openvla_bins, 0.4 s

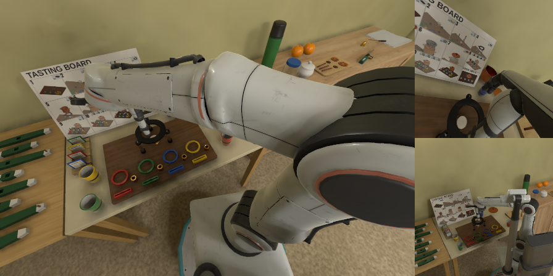R -221 -82 627, 1 53 85, -1 -85 53, 117, tips 21 -1 178, 34 137 179, 9 138 178, -14 57 92, -30 56 83. Base. Camera 614, 0 -58 -82

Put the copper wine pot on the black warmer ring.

142 100 150 126 98 82 206 129 137 130 128 124 128 128 121 129 128 129 125 129 129 125 128 128 128
